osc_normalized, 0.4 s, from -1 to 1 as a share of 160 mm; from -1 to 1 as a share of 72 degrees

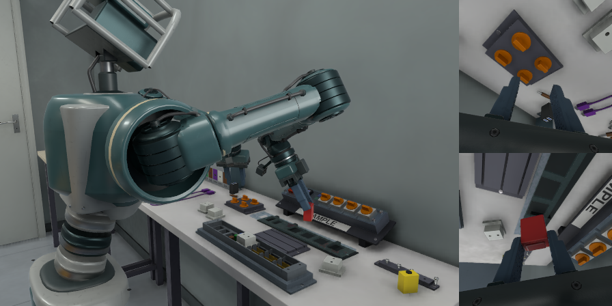R 493 -142 974, 26 -40 -88, 84 54 0, 33. L 525 227 951, 28 19 -94, -59 81 -1, 42. Base. Camera -203 -780 1288, 56 81 -18, 82 -57 -1

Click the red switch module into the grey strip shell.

[-0.346, 0.472, -0.005, 0.001, 0.003, -0.186, 0.97, 0.320, 0.491, 0.012, 0.031, -0.068, -0.207, 0.23, 0.000, 0.000, 0.000]
